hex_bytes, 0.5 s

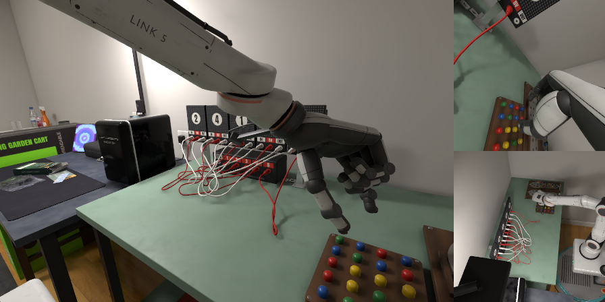R 215 221 340, 31 87 -38, 86 -9 49, 37, tips 21 26 176, 21 107 178, 9 62 106, -14 57 94, -30 55 84. Base. Camera 1097, -2 28 96, 100 6 0

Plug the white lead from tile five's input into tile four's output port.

76E7B0766870AF87E0B94800800800800800800800800800800800800800800800800800800
